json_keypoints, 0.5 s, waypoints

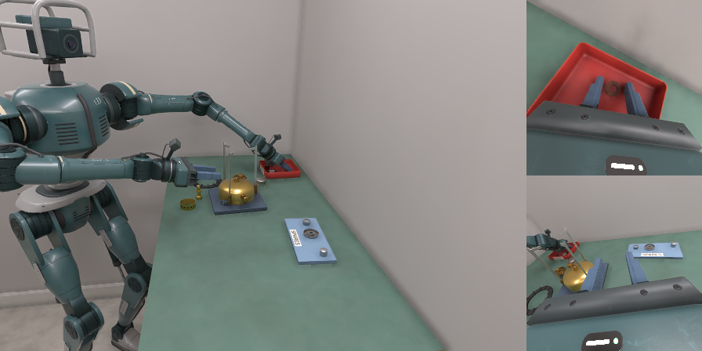R 561 97 203, 58 79 -21, 81 -59 0, 40. L 535 697 20, 41 63 -66, 84 -55 0, 38. Base. Camera 1127 -662 590, -43 82 -38, 88 48 4
{"right": {"points": [491.5, 2.7, 227.3, 536.8, 115.1, 202.7, 585.0, 79.7, 202.7]}, "left": {"points": [485.3, 621.9, 98.9, 559.4, 681.3, 20.0, 510.7, 713.2, 19.7]}, "base": [0.0, 0.0, 0.000]}

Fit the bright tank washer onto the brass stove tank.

{"left": {"points": [488.9, 614.8, 123.8, 562.5, 674.9, 44.9, 513.6, 706.3, 44.7]}}
